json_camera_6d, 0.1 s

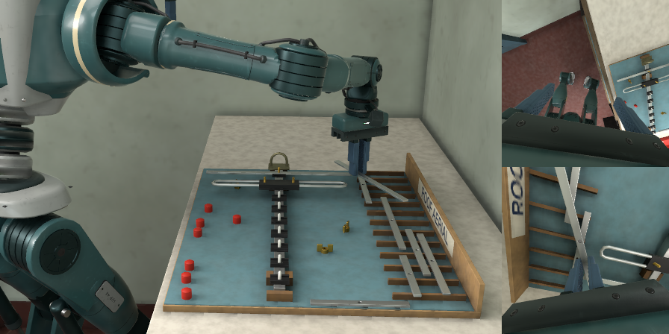R 226 3 1432, 0 94 34, -91 15 -40, 11. L -226 -315 1519, 0 94 34, 82 20 -54, 110. Base. Camera 564, 0 -94 -34
{"right": {"position": [0.226, 0.003, 1.432], "rotation": [0.421, 0.307, -0.854, -0.907, 0.145, -0.395], "gripper": 0.011}, "left": {"position": [-0.226, -0.315, 1.519], "rotation": [0.574, -0.279, 0.770, 0.819, 0.199, -0.538], "gripper": 0.110}, "base": [0.000, 0.000, 0.000]}

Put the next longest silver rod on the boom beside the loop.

{"right": {"position": [0.181, -0.001, 1.412], "rotation": [0.628, 0.267, -0.731, -0.778, 0.210, -0.592], "gripper": 0.000}, "left": {"position": [-0.226, -0.315, 1.519], "rotation": [0.574, -0.280, 0.770, 0.819, 0.199, -0.538], "gripper": 0.110}, "base": [0.000, 0.000, 0.000]}
